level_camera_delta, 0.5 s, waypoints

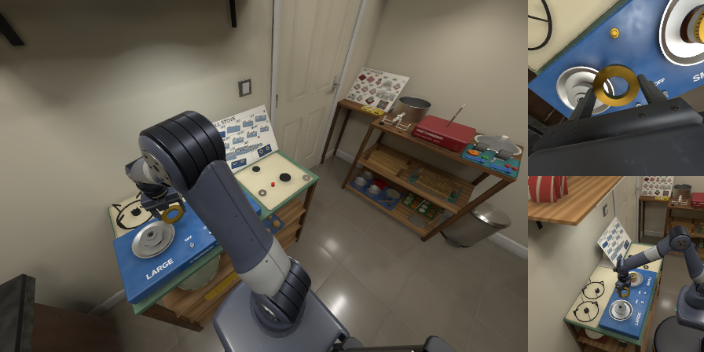R -350 575 375, 0 100 0, 91 0 42, 77. Base. Camera 729, 0 71 71, 100 0 0

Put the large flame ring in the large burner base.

R429517434501478500488 B500500500
